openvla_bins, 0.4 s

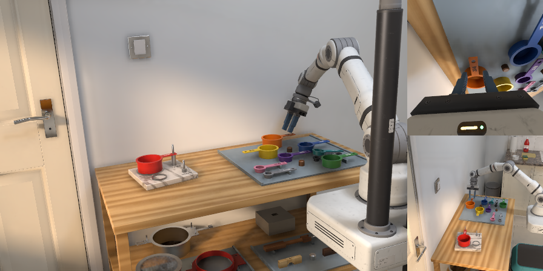R 363 -30 1833, -37 92 10, 33 23 -91, 36. Base. Camera 571, -6 -96 -27

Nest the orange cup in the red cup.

128 129 129 128 128 128 84 128 128 128
